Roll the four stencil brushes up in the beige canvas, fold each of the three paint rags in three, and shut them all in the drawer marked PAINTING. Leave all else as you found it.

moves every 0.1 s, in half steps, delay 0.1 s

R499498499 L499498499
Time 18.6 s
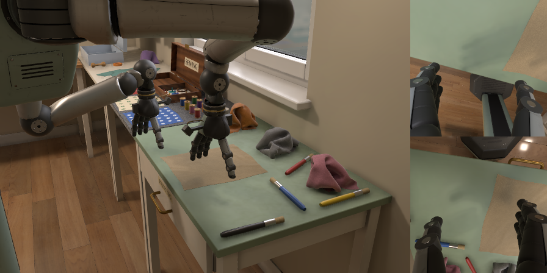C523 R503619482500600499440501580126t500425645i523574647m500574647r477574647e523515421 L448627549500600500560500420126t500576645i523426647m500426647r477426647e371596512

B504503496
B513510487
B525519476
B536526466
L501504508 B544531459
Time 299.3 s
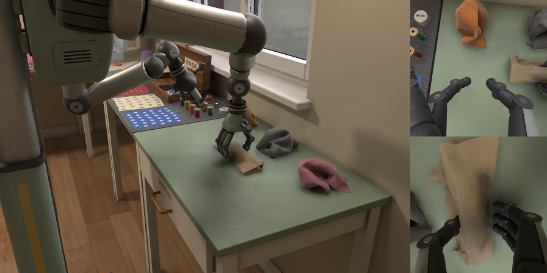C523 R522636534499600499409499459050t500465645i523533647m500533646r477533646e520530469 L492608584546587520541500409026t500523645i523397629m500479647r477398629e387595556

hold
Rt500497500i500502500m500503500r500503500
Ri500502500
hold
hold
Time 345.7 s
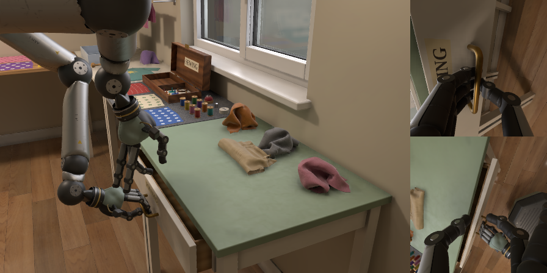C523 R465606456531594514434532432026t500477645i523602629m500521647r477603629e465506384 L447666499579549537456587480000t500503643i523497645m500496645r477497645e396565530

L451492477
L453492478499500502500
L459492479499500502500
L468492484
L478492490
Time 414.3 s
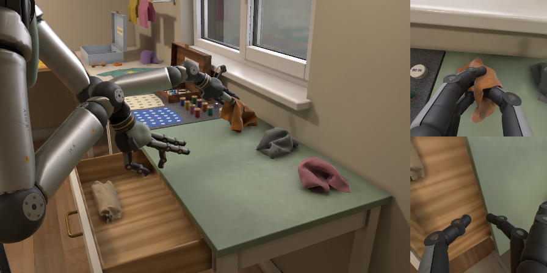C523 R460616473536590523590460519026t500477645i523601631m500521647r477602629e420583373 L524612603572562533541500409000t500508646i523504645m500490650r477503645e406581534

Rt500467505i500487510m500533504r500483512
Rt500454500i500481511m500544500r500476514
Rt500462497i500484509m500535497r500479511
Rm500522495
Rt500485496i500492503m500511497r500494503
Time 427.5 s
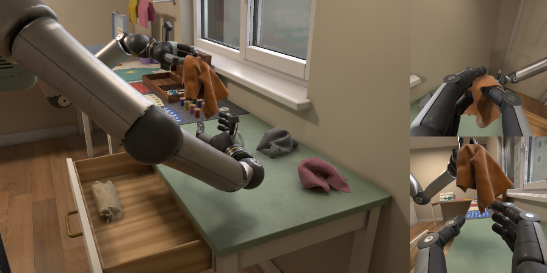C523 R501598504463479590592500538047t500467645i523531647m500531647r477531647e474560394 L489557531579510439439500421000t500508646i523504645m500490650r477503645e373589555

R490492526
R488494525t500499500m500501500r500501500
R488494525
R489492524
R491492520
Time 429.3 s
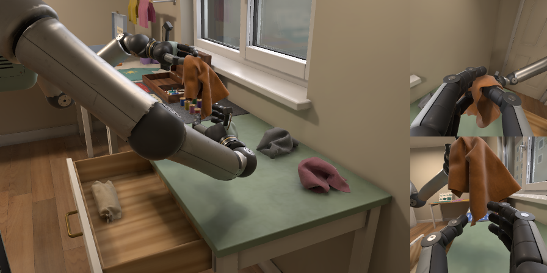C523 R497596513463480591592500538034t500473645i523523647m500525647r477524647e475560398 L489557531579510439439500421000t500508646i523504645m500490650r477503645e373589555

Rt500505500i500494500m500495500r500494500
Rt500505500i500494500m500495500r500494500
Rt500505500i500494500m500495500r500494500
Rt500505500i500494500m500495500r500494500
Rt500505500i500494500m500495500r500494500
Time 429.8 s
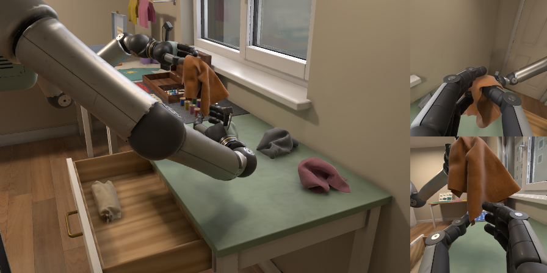C523 R497596513463480591592500538020t500480645i523514647m500518647r477516647e475560398 L489557531579510439439500421000t500508646i523504645m500490650r477503645e373589555

Rt500505500i500494500m500495500r500494500
Rt500505500i500494500m500495500r500494500
Rt500505500i500494500m500495500r500494500
Rt500505500i500494500m500495500r500494500
Rt500505500i500494499m500495500r500494499
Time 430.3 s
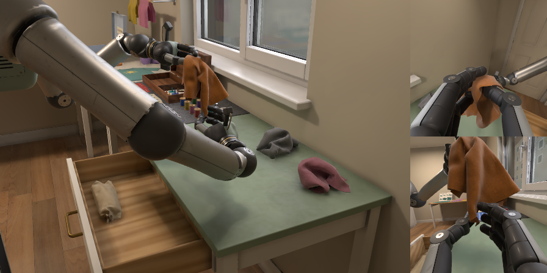C523 R497596513463480591592500538007t500486645i523506647m500511647r477507647e475560398 L489557531579510439439500421000t500508646i523504645m500490650r477503645e373589555

Rt500505500m500495500r500494499
Rt500505500m500495500
Rt500506500m500494500r500498500
Rt500507499m500493499
Rt500504498m500496498
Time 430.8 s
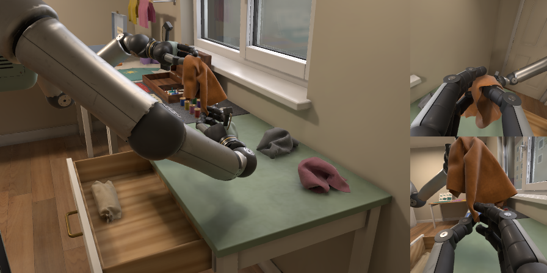C523 R497596513463480591592500538000t500490647i523501647m500507649r477500646e475560398 L489557531579510439439500421000t500508646i523504645m500490650r477503645e373589555

Rt500508496i500497499m500493497r500497499
Rt500512494i500495498m500491496r500496498
hold
Rt500511495
hold
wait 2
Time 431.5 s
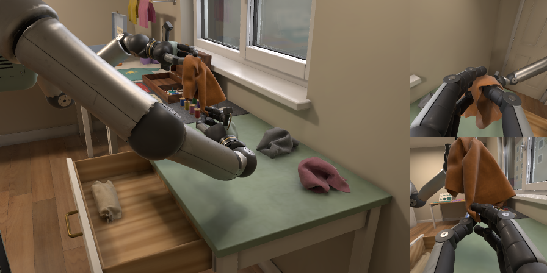C523 R497596513463480591592500538000t500491646i523496645m500508648r477497645e475560398 L489557531579510439439500421000t500508646i523504645m500490650r477503645e373589555

hold
hold
R500490496497502498500
R501482489490504497500
R503474483482506495500
R503470479479506493500
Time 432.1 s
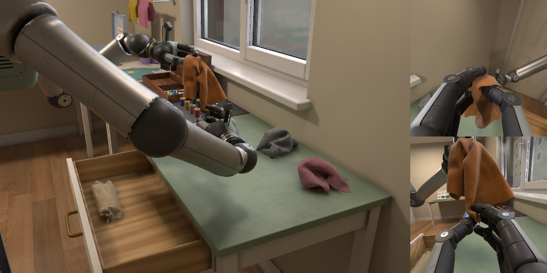C523 R498594512464485592593501536000t500491646i523496645m500508648r477497645e476557395 L489557531579510439439500421000t500508646i523504645m500490650r477503645e373589555

R504466477475508491500
R503466479475508491500
R503466479475508491500
R503466479474508492500
R501464482476508493500 L497500501
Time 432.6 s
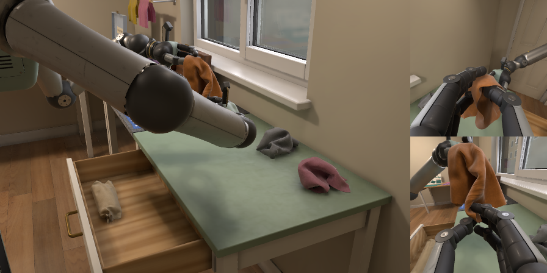C523 R500586506471509595596500529000t500491646i523496645m500508648r477497645e480540381 L489557531579510439439500421000t500508646i523504645m500490650r477503645e373589555

R500464484476508493500
R498462487474508492500 L496502502
R499460490473506494500 L496502502
R498460492475506495500 L496502502
R498458495475508495500 L496502502
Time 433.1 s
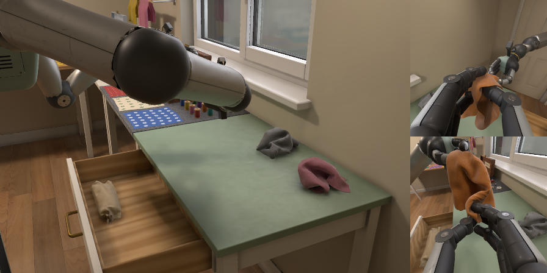C523 R500576502479532592598501522000t500491646i523496645m500508648r477497645e479526372 L489557531579510439439500421000t500508646i523504645m500490650r477503645e373589555

R498458496474508497500 L496502502
R495458497474506497500 L496504502
R495460497475508495500 L496504502
R497460498475508495500 L496502502
R497466498480506495500 L496502502
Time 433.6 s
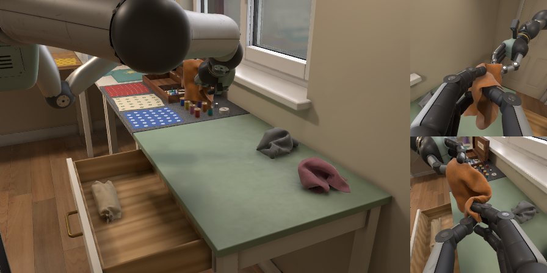C523 R500566501488554583599501514000t500491646i523496645m500508648r477497645e480516370 L488559531579510439439500421000t500508646i523504645m500490650r477503645e372589555

R497476498486504497500
R498488499
R497494501497500501500
hold
hold
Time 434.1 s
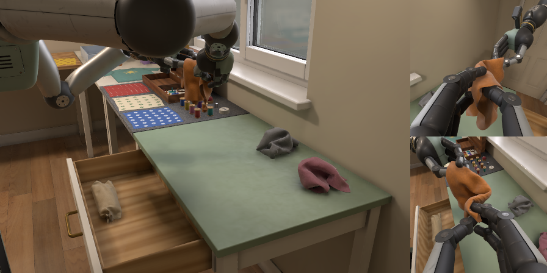C523 R500562500491562578599500511000t500491646i523496645m500508648r477497645e482511372 L488559532579510439439500421000t500508646i523504645m500490650r477503645e372590555

hold
hold
Lm500513495r500499500
Lt500498497i500491501m500505496r500491501
Lt500515500i500475503m500489498r500482502
Lt500520499i500470502m500478498r500471502
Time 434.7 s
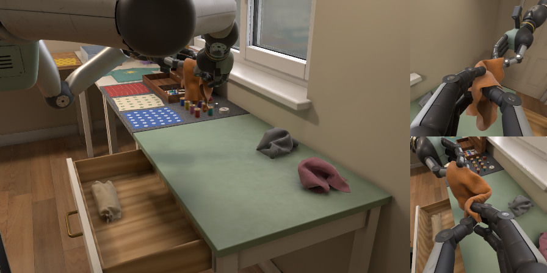C523 R500562500491562578599500511000t500491646i523496645m500508648r477497645e482511372 L488559532579510439439500421001t500508645i523501645m500490649r477499645e372590555

Lt500526500i500477501m500481498r500477501
Li500484499m500484498r500484500
Li500489499m500492499r500488500
hold
Lt500502500r500494500
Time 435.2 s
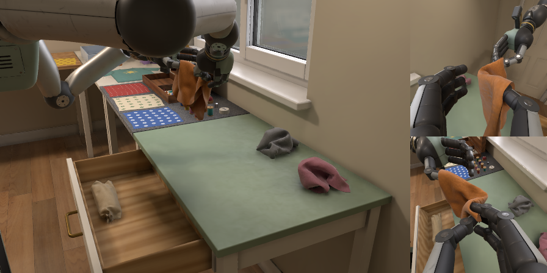C523 R500562500491562578599500511000t500491646i523496645m500508648r477497645e482511372 L488559532579510439439500421048t500533645i523470647m500468646r477471647e372590555

Li500498500
hold
hold
hold
hold
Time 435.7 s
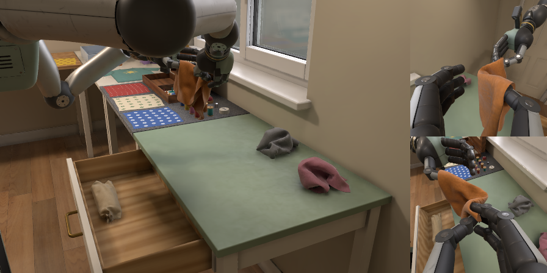C523 R500562500491562578599500511000t500491646i523496645m500508648r477497645e482511372 L488559532579510439439500421050t500535645i523468646m500467646r477467647e372590555

hold
hold
hold
hold
hold
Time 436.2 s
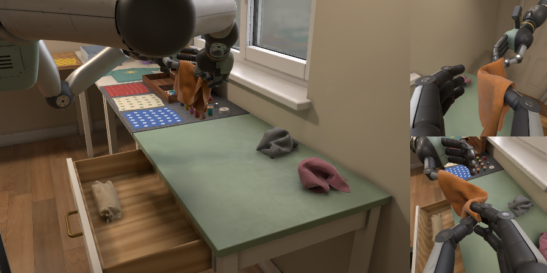C523 R500562500491562578599500511000t500491646i523496645m500508648r477497645e482511372 L488559532579510439439500421050t500535645i523468646m500467646r477467647e372590555

hold
hold
hold
hold
hold
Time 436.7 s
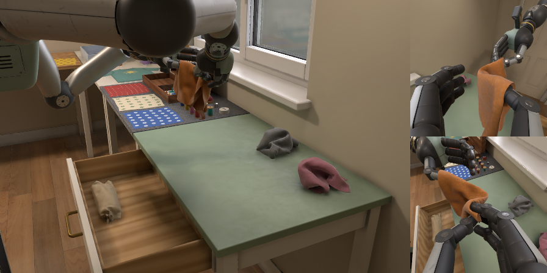C523 R500562500491562578599500511000t500491646i523496645m500508648r477497645e482511372 L488559532579510439439500421050t500535645i523468646m500467646r477467647e372590555

hold
hold
hold
hold
hold
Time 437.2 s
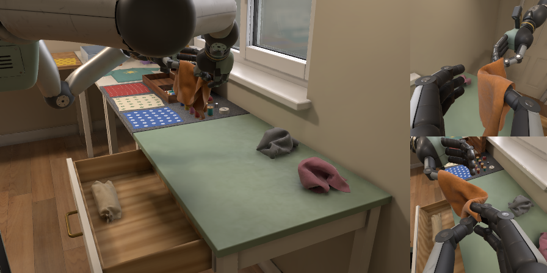C523 R500562500491562578599500511000t500491646i523496645m500508648r477497645e482511372 L488559532579510439439500421050t500535645i523468646m500467646r477467647e372590555

hold
hold
hold
hold
hold
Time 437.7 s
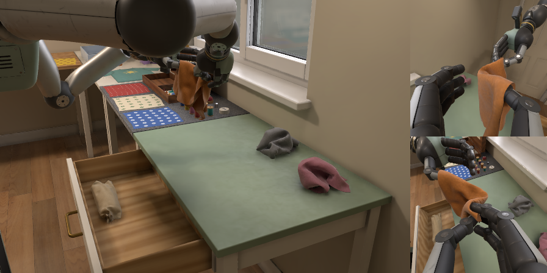C523 R500562500491562578599500511000t500491646i523496645m500508648r477497645e482511372 L488559532579510439439500421050t500535645i523468646m500467646r477467647e372590555

hold
hold
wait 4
R496498502 L486500508501500503500e486492524
R495496504 L474504517505500507500e470486545
R493494508 L459506527508500509500e464482551
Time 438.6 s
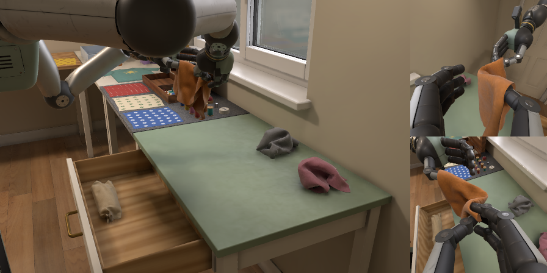C523 R500563500491561578599500511000t500491646i523496645m500508648r477497645e482511372 L487559532579511439439500421050t500535645i523468646m500467646r477467647e371589557

R492492509 L451510534509500512500e457476556
R492494509 L452516532509500512500e450472559
R493494508 L456524528507500511500
R493496508 L464538523502500504500
R494496510 L473546519497500494500
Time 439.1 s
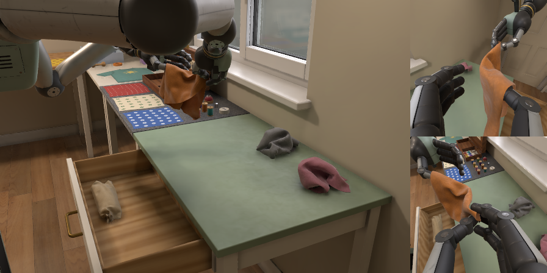C523 R499561503491562578599500511000t500491646i523496645m500508648r477497645e483510374 L476564540577524441439500420050t500535645i523468646m500467646r477467647e358583570

R492498509 L477554517493498492500
R492496509 L480558514493498492500
R492496509 L480560514495498493500
R493496512 L480562514493498492500
R493496512 L481560512493498492500
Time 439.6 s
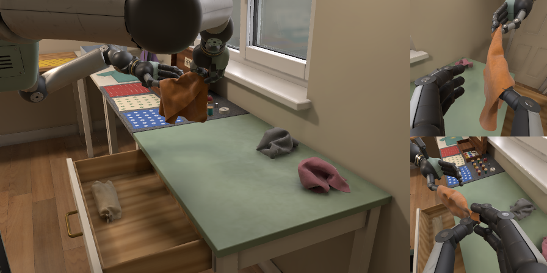C523 R498561505491562578599500511000t500491646i523496645m500508648r477497645e484510376 L470579545579516441440500420050t500535645i523468646m500467646r477467647e346586563

R494498510 L481562512493500492500
R494498510 L481560512495500493500
R492496509 L481560512495498493500
R492496509 L481560512493498492500
R492496509 L481560512493498492500
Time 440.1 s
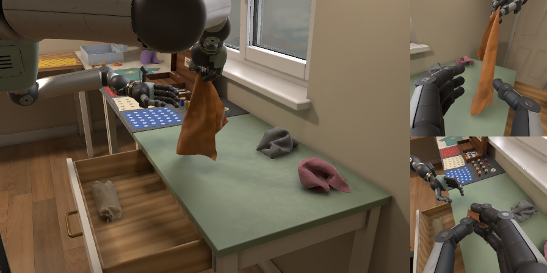C523 R497560509491562578599500511000t500491646i523496645m500508648r477497645e485511379 L466595549581507441441500419050t500535645i523468646m500467646r477467647e340587558

R495496509 L484548512495498493500
R496496507 L489532507
L494516503499500497500
R497498498 L497504501
hold
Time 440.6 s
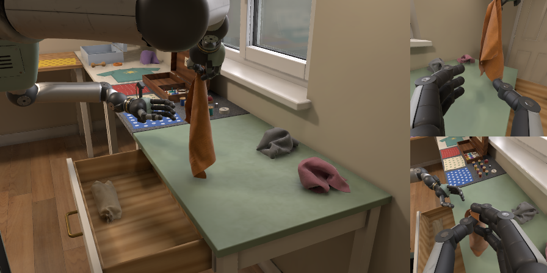C523 R496560511491562578599500511000t500491646i523496645m500508648r477497645e486511380 L462606552582500442442500418050t500535645i523468646m500467646r477467647e340588557

hold
hold
hold
hold
R499498497
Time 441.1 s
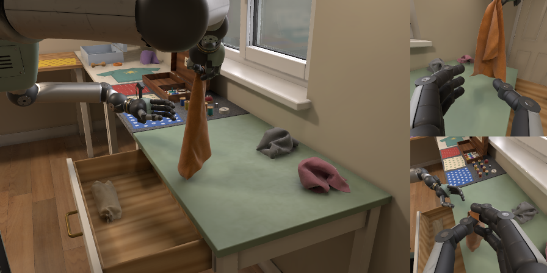C523 R495560511491562578599500511000t500491646i523496645m500508648r477497645e486511380 L463607552582500442442500418050t500535645i523468646m500467646r477467647e340588557

hold
L499498497
hold
L498498499
hold
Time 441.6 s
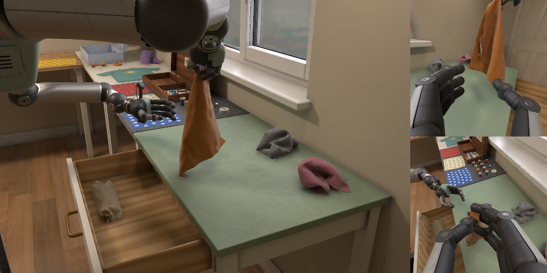C523 R496560510491562578599500511000t500491646i523496645m500508648r477497645e486511380 L463607551581500442442500418050t500535645i523468646m500467646r477467647e340588557

hold
L498498499
hold
hold
hold
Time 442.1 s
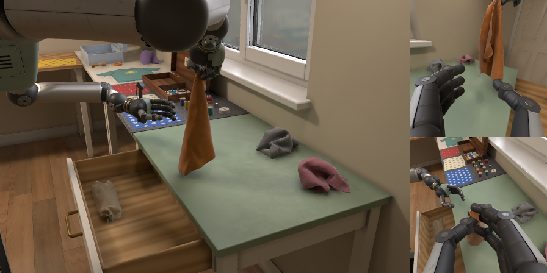C523 R496560510491562578599500511000t500491646i523496645m500508648r477497645e486511380 L463606552582500442442500418050t500535645i523468646m500467646r477467647e340588557

hold
hold
hold
hold
hold
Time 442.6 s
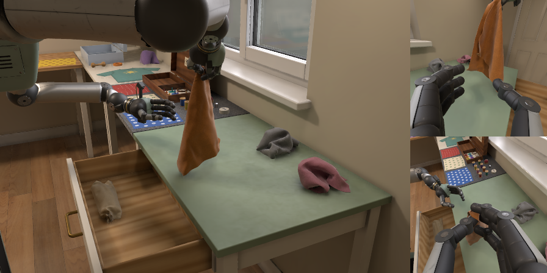C523 R496560510491562578599500511000t500491646i523496645m500508648r477497645e486511380 L463606552582500442442500418050t500535645i523468646m500467646r477467647e340588557

hold
hold
hold
hold
hold
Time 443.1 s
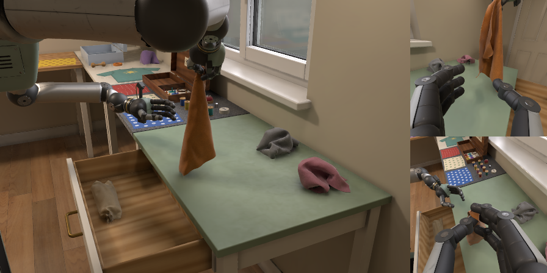C523 R496560510491562578599500511000t500491646i523496645m500508648r477497645e486511380 L463606552582500442442500418050t500535645i523468646m500467646r477467647e340588557

hold
hold
hold
hold
hold
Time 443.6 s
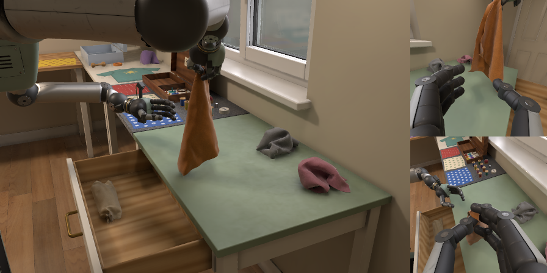C523 R496560510491562578599500511000t500491646i523496645m500508648r477497645e486511380 L463606552582500442442500418050t500535645i523468646m500467646r477467647e340588557

hold
hold
hold
hold
hold
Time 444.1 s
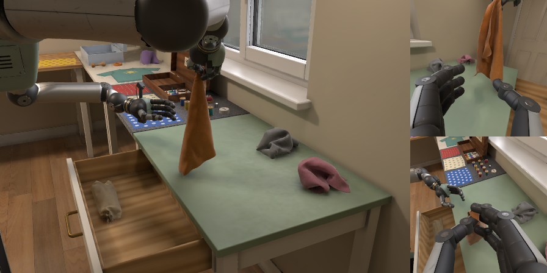C523 R496560510491562578599500511000t500491646i523496645m500508648r477497645e486511380 L463606552582500442442500418050t500535645i523468646m500467646r477467647e340588557

hold
hold
hold
hold
hold
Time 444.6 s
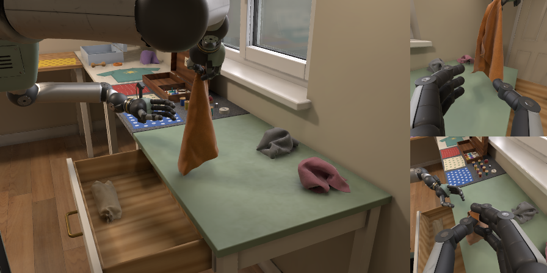C523 R496560510491562578599500511000t500491646i523496645m500508648r477497645e486511380 L463606552582500442442500418050t500535645i523468646m500467646r477467647e340588557

hold
hold
hold
hold
hold
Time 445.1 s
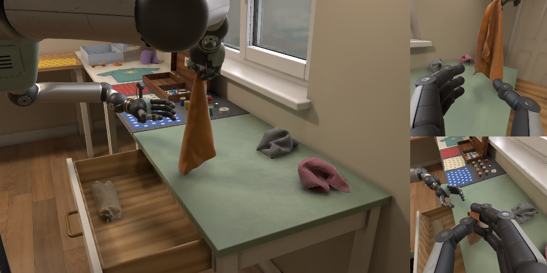C523 R496560510491562578599500511000t500491646i523496645m500508648r477497645e486511380 L463606552582500442442500418050t500535645i523468646m500467646r477467647e340588557

hold
hold
hold
hold
hold
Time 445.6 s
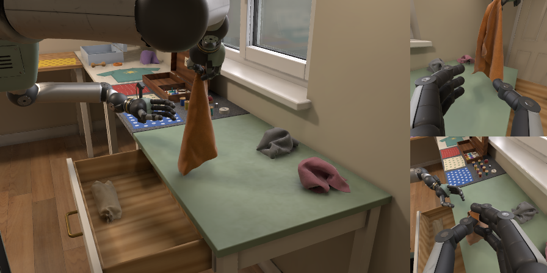C523 R496560510491562578599500511000t500491646i523496645m500508648r477497645e486511380 L463606552582500442442500418050t500535645i523468646m500467646r477467647e340588557

hold
hold
hold
hold
hold
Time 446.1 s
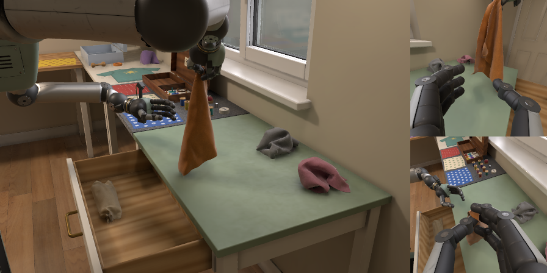C523 R496560510491562578599500511000t500491646i523496645m500508648r477497645e486511380 L463606552582500442442500418050t500535645i523468646m500467646r477467647e340588557

hold
hold
L505496491500502500500t500499500m500501500r500501500
L512492484500504500500t500498500i500501500r500502500
L521488475500506500500t500497500
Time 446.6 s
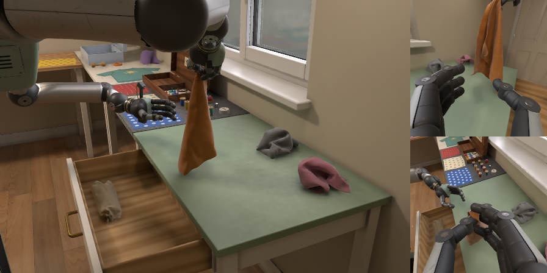C523 R496560510491562578599500511000t500491646i523496645m500508648r477497645e486511380 L464606550581500441441500419049t500534645i523468646m500467646r477467647e340588557

L527486469500506500500t500494499i500503500m500503500r500503500
L529486466500506500500t500498500
L529486466500508500500t500497500m500502500
L528486463500508500500t500499500r500502500
L529486466500506500500t500498500i500503500m500504500r500503500
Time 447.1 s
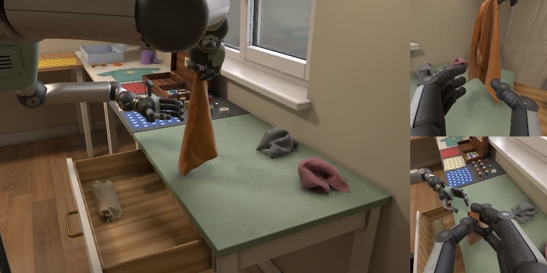C523 R496560510491562578599500511000t500491646i523496645m500508648r477497645e486511380 L471603542577500436436500423043t500530645i523470646m500470647r477470647e347589557

L529486466500506500500t500497500i500502500m500502500
L526486466500508500500t500499500i500501500m500501500
L523488472
L515492481500504500500t500497500i500502500m500502500r500502500
L506494490t500499500i500501500m500501500r500501500
